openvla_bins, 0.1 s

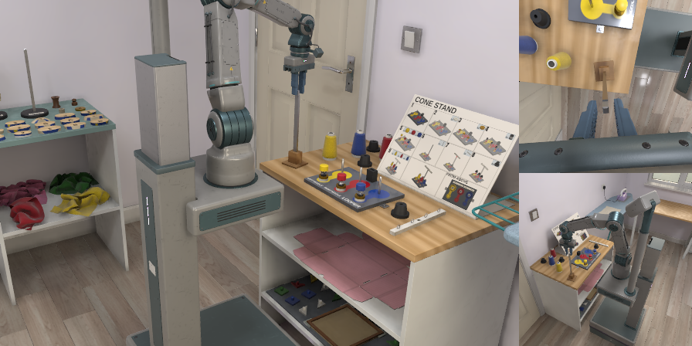R 133 -285 1923, -2 92 38, -71 26 -66, 24. Base. Camera 1524, 1 -92 -39

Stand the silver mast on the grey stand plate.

128 135 130 128 128 128 55 128 128 128
